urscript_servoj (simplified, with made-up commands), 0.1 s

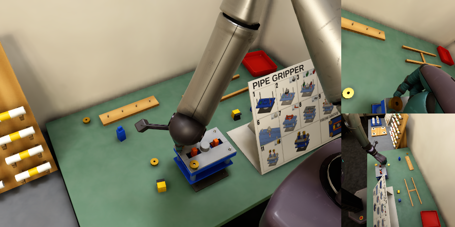R joints -1 53 29 120 77 -55 -23, 451 87 125, 1 1 -100, 73 -69 0, 11, tips 15 28 124, 16 62 126, 6 45 63, -10 42 56, -22 42 51. Torso joints 825. Camera 64 433 807, 53 -43 -73, -63 -78 0
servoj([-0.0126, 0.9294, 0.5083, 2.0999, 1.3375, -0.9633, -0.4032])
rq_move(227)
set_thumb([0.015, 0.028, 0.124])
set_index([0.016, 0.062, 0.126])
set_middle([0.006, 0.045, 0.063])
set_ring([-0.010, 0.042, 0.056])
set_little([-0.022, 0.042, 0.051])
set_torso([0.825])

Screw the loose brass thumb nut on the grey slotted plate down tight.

servoj([-0.0459, 0.9975, 0.5566, 1.9033, 1.7876, -1.1501, -0.3002])
rq_move(255)
set_thumb([0.016, 0.037, 0.122])
set_index([0.017, 0.054, 0.123])
set_ring([-0.010, 0.043, 0.056])
